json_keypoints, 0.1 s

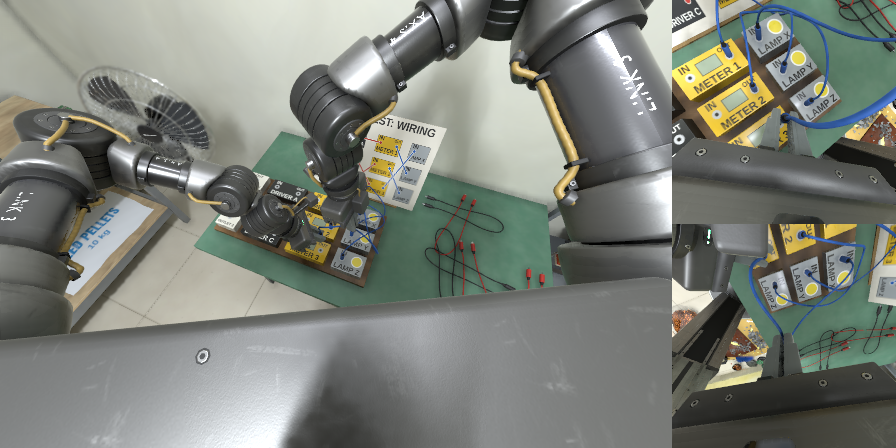R 365 -65 275, -11 -20 -97, 85 -53 2, 3. L 407 16 146, 14 -52 -84, -96 -27 0, 12. Base. Camera 116 -3 731, 49 -5 -87, -9 -100 0
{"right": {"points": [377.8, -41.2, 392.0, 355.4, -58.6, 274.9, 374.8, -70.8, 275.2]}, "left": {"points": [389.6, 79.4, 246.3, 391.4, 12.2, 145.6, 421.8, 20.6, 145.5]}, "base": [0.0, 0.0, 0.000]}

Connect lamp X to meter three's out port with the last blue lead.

{"right": {"points": [371.6, -39.7, 355.6, 349.3, -61.3, 239.2, 367.2, -71.0, 239.4]}, "left": {"points": [382.0, 83.9, 215.0, 390.8, 19.1, 113.9, 409.9, 24.9, 113.8]}, "base": [0.1, 0.0, 0.000]}
